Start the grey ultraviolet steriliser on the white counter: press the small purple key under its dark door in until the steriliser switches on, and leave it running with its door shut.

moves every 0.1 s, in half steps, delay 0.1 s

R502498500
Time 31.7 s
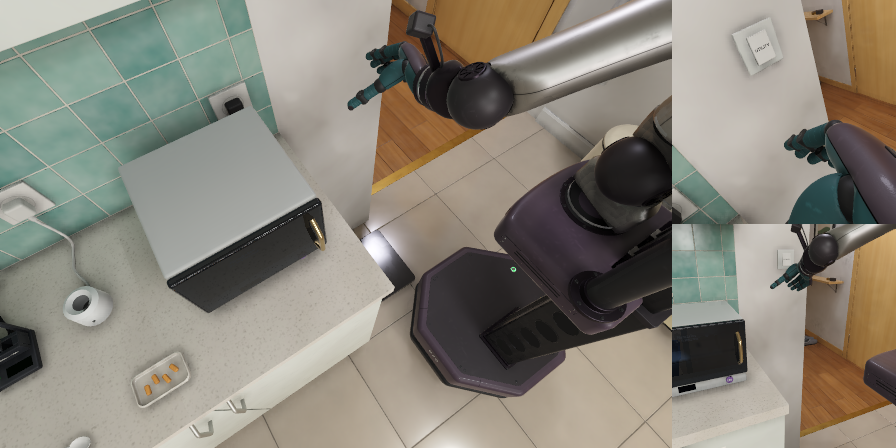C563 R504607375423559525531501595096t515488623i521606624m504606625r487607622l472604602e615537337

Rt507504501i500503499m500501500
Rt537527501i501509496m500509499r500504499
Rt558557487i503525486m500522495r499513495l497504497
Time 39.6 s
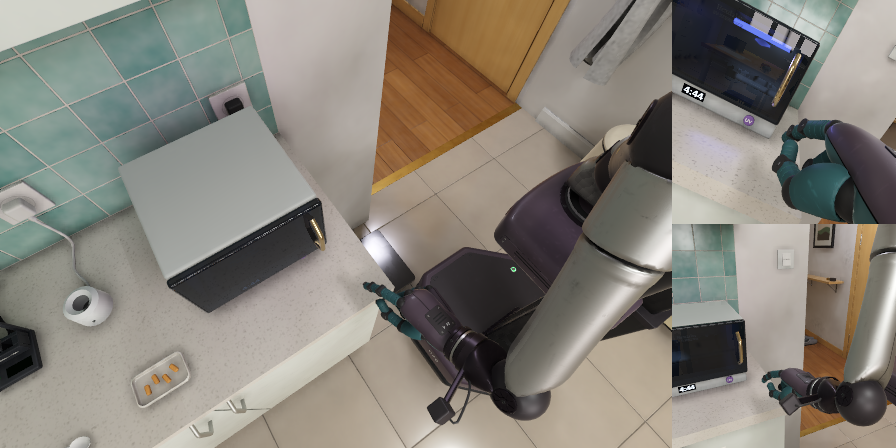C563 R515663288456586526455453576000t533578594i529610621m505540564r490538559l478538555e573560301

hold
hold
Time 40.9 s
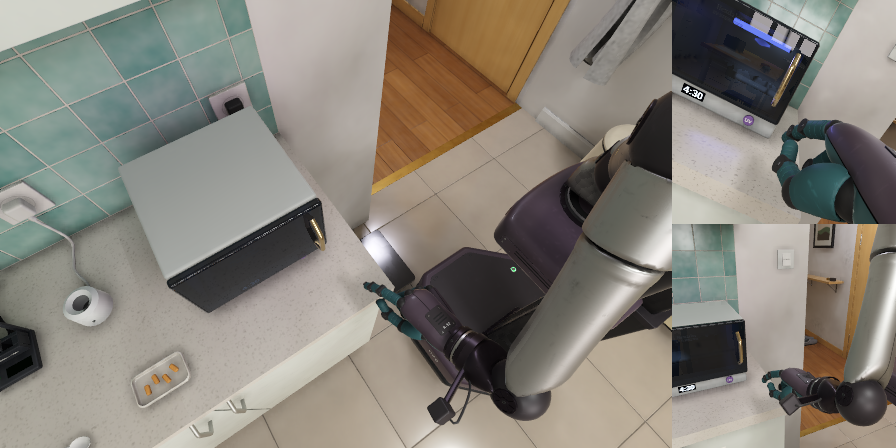C563 R515663288456586526455453576000t533578594i529610621m505540564r490538559l478538555e573560301

done
